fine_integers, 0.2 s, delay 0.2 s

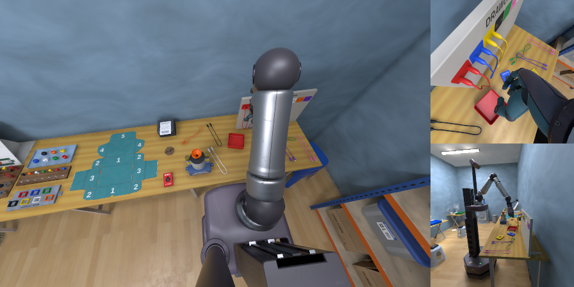R 564 -121 202, 21 42 -89, 10 -91 -40, 10, tips 18 29 106, 18 65 108, 6 43 74, -10 41 66, -21 39 60. Base. Camera 10 146 901, 51 -5 -86, -10 -99 0
56376,-12127,20180,-26967,-818,-3117,973,1783,2931,10642,1754,6477,10762,626,4331,7444,-962,4068,6563,-2088,3891,5988,0,0,0

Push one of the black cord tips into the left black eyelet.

60022,-887,16162,-28105,-2078,-3627,991,1781,2924,10643,1749,6442,10757,623,4343,7467,-963,4067,6560,-2063,3894,6005,12,0,5
